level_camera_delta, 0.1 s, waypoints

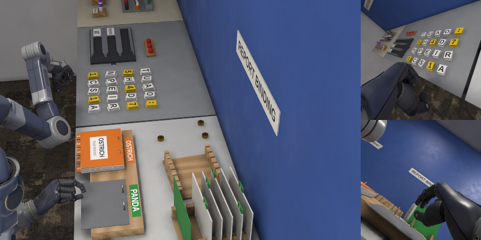R -319 1181 1268, 89 35 30, 30 -93 21, 12, tips 15 33 124, 24 60 125, 6 60 125, -10 40 66, -22 39 59. L -453 1138 1809, 0 100 -1, -45 0 -89, 17, tips 17 -24 106, 17 -70 107, 6 -44 74, -10 -40 66, -22 -40 59. Base. Camera 2135, 0 58 81, 100 0 0

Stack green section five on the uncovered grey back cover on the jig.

R573464494496511522499t500500500i500500500m500500500r500500499l500500500 L500500500500501501501t500500500i500500500m500500499r500500500l500500500 B500500500
